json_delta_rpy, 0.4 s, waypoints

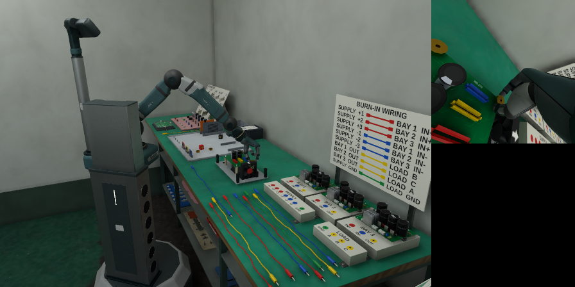R 223 -604 877, -18 -11 -98, 51 -86 1, 9, tips 15 29 124, 15 63 125, 7 44 66. Base. Camera -1328 -917 1527, 90 30 -33, 31 -95 -3

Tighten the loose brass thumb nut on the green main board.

{"arm": {"position": {"x": -1.4, "y": -0.4, "z": 0.7}, "rotation": {"roll": 4.6, "pitch": -7.9, "yaw": -12.9}, "grip": 0.00, "thumb": {"thumb_x": 1.0, "thumb_y": 10.3, "thumb_z": -2.9}, "index": {"index_x": 1.2, "index_y": -9.3, "index_z": -2.8}, "middle": {"middle_x": 0.0, "middle_y": 1.0, "middle_z": -2.5}}}
